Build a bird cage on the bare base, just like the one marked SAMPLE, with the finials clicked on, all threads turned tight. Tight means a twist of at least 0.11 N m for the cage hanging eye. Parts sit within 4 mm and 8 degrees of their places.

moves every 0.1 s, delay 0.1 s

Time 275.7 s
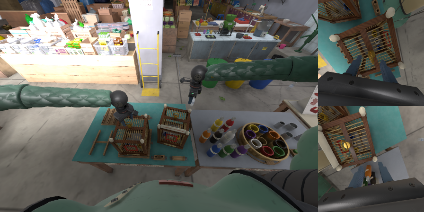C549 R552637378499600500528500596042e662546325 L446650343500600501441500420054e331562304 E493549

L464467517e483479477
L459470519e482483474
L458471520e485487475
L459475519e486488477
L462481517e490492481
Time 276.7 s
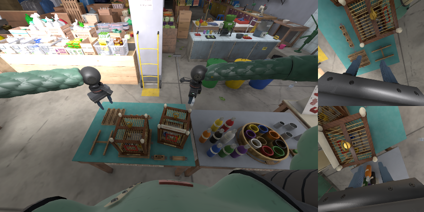C549 R552637378499600500528500596042e662545325 L415629358500600500441500420054e317549282 E493549

hold
hold
hold
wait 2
L501499499
hold
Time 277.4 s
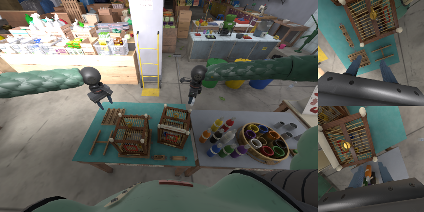C549 R552637378499600500528500596042e662545325 L415629358500600500441500419054e317549282 E493549

hold
hold
hold
hold
hold
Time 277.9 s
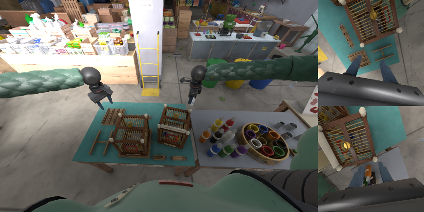C549 R552637378499600500528500596042e662545325 L415629358500600500441500419054e317549282 E493549

hold
hold
hold
hold
hold
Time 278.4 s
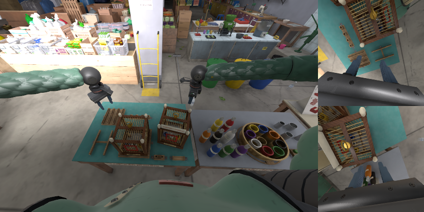C549 R552637378499600500528500596042e662545325 L415629358500600501441500419054e317549282 E493549

done
